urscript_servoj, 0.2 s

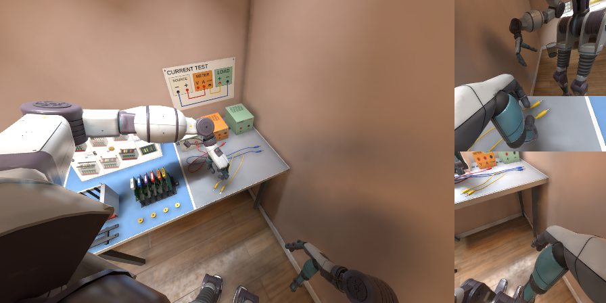R joints -30 13 11 134 40 -80 13, 231 -201 -21, -35 45 -82, 93 4 -37, 119, tips 21 -14 152, 30 130 154, 6 130 154. L joints 75 57 -95 105 -71 62 112, 470 205 68, -14 9 -99, 29 95 5, 10, tips 24 -37 133, 26 -80 135, 9 -54 93. Torso joints 568. Base. Head 19 49. Camera 101 25 723, 62 21 -76, 32 -95 0
servoj([-0.5199, 0.2352, 0.1839, 2.3401, 0.6926, -1.4045, 0.2258]) # right
rq_move(0) # right
set_thumb([0.021, -0.014, 0.152]) # right
set_index([0.030, 0.130, 0.154]) # right
set_middle([0.006, 0.130, 0.154]) # right
servoj([1.3059, 0.9902, -1.6573, 1.8282, -1.2373, 1.0846, 1.9615]) # left
rq_move(234) # left
set_thumb([0.024, -0.037, 0.133]) # left
set_index([0.026, -0.080, 0.135]) # left
set_middle([0.009, -0.054, 0.093]) # left
set_torso([0.568])
set_base([0.000, 0.000, 0.0000])
set_head([0.3229, 0.8602])

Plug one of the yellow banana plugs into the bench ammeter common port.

servoj([-0.5185, 0.2357, 0.1836, 2.3392, 0.6925, -1.4056, 0.2261]) # right
set_middle([0.006, 0.130, 0.155]) # right
servoj([1.2639, 1.0119, -1.6439, 1.8296, -1.2174, 0.9944, 1.9888]) # left
rq_move(233) # left
set_thumb([0.024, -0.036, 0.133]) # left
set_base([0.000, 0.000, -0.0002])
